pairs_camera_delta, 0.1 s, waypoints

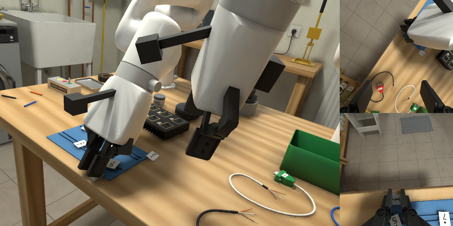R -133 84 438, -45 89 -4, -77 -36 53, 17. L 38 17 337, -32 79 53, 3 -55 84, 89. Camera 304, 15 -90 -40

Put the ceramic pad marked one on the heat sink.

R: position x=+0 y=+0 z=+0 rotation rx=-0.1 ry=-0.2 rz=+0.3 grip=-1 | L: position x=+0 y=+0 z=+0
